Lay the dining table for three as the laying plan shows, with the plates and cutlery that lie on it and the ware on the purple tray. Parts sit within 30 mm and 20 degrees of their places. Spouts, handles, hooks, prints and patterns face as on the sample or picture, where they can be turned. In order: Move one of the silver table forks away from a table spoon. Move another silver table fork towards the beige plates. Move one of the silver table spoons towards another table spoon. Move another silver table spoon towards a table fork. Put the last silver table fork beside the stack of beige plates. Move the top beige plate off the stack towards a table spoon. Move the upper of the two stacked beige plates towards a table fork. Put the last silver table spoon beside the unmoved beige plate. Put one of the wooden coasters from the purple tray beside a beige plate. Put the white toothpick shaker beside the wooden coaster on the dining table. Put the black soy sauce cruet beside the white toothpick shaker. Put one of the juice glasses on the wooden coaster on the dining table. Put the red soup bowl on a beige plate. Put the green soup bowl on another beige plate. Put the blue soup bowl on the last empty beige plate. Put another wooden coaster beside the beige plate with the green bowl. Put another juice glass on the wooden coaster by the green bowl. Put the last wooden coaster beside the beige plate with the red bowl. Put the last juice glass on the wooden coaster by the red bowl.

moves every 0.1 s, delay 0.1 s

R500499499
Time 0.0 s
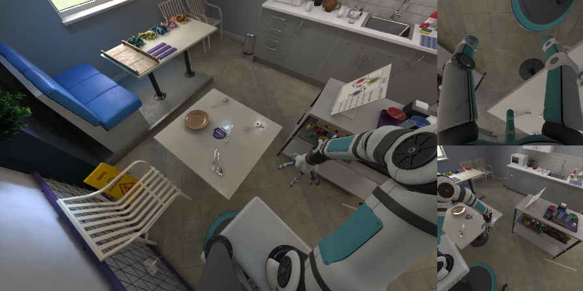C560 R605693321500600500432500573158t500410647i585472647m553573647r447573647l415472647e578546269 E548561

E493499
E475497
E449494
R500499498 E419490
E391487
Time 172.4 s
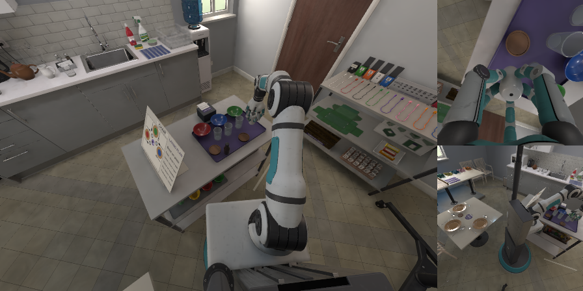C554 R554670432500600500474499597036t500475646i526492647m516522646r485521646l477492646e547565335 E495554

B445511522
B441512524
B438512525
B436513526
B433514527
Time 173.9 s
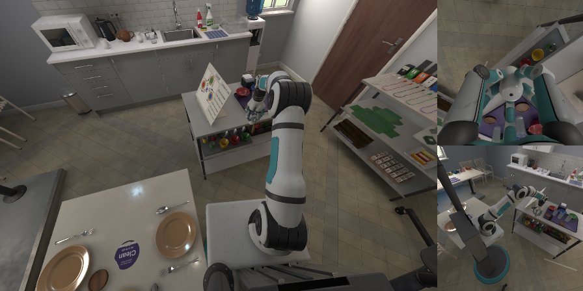C554 R555669432500600501474499597036t500475646i526492647m516522646r485521646l477492646e547566335 E495554

B447511521
B452510520
B457509518
B462509515
B468507513
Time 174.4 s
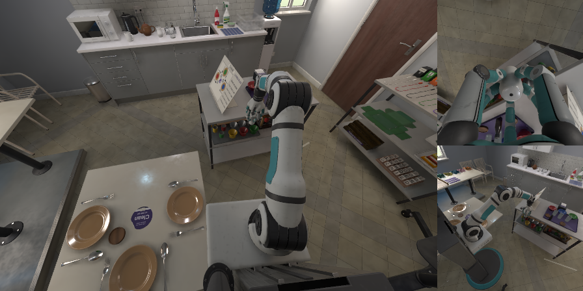C554 R554669433500600501474499597036t500475646i526492647m516522646r485521646l477492646e547566337 E495554

B474506511
B480504508
B486503505
B493502503
B498501503
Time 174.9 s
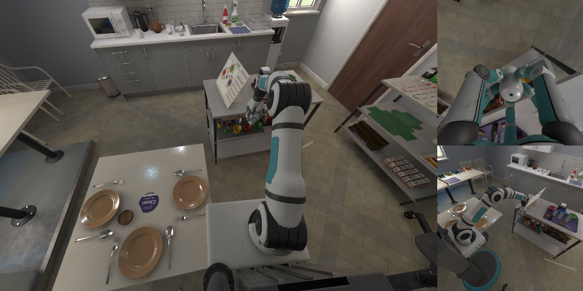C554 R554669433500600501474499597036t500475646i526492647m516522646r485521646l477492646e548566340 E495554

B499501509
B498503519
B497505529
B496506537
B495507546
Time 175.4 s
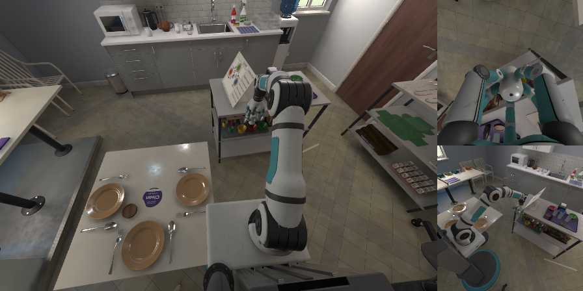C554 R554670432500600501474499597036t500475646i526492647m516522646r485521646l477492646e547566338 E495554

B494508554
B493509561
B492510567
B491511573
B491512576
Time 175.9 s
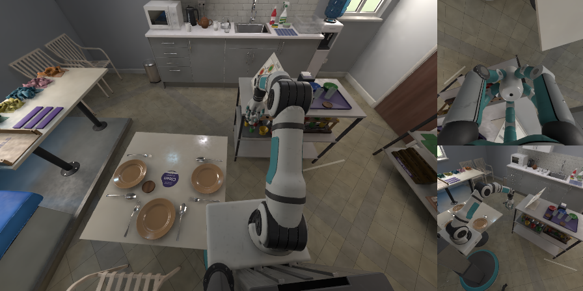C554 R554670432500600501474499597036t500475646i526492647m516522646r485521646l477492646e545566338 E495554

B491512578
Rt501511495m491486493r508492496l511503495 B491512580
B491511580
B491511579
B491511576
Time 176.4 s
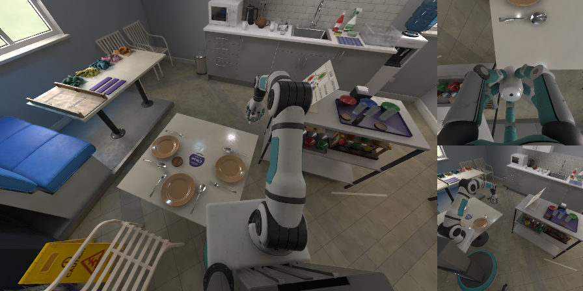C554 R555670432500600500474500597036t500475646i525492647m516522647r485521646l477492646e548566338 E495554

B492511572
B493511568
B493510562
B493508555
B495507547
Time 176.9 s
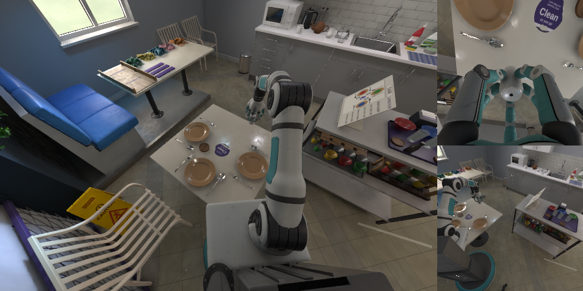C554 R555670432500600500474500597036t500475646i525492647m516522647r485521646l477492646e548566338 E495554

B496506539
B497504529
B498503520
B499502510
hold
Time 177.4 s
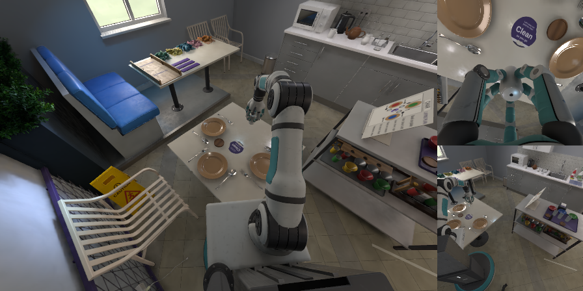C554 R555669432500600501474499597036t500475646i525492647m516522647r485521646l477492646e548566339 E495554

Rt501510495
Rt501510495
Rt501510496
Rt501510496
Rt501510496
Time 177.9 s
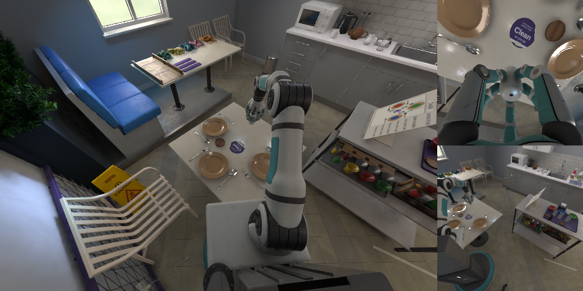C554 R554670432500600501474499597036t500475646i525492646m516522647r485521646l477492646e548566339 E495554

Rt501511495
Rt501511495
Rt501510495
Rt501510495
R496506498t501510496
R489517498t501510496
R481529497t501510496
R475537496500499500500t501510495
R472543495t501510495
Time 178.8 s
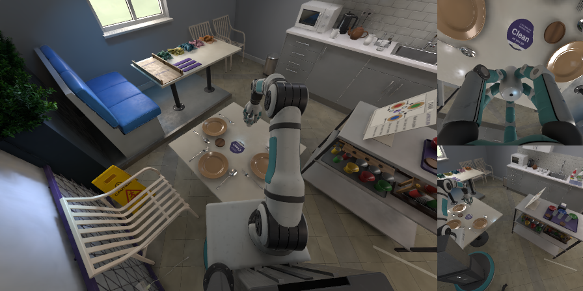C554 R550677432500600501474499597036t500475646i525492646m516522647r485521646l477492646e546568340 E495554

R471544496t501510495
R472544496500499500500t501510496r508491495
R473544496t501510496
R478543496t501510496
R487542497t501510495
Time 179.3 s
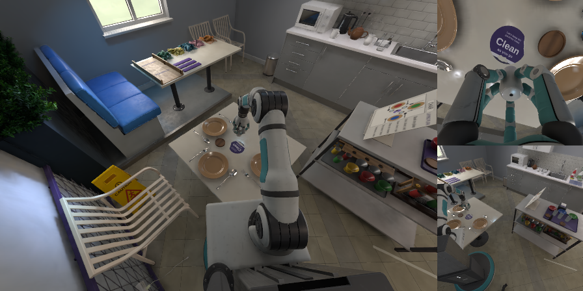C554 R536699430500600500473500596036t500475646i525492646m516522647r485521646l477492646e538580347 E495554

R494538498t501510495
R499534499t501510495
R501526500t501510496
R501518499t501510496
R501509499t501510496l511502495
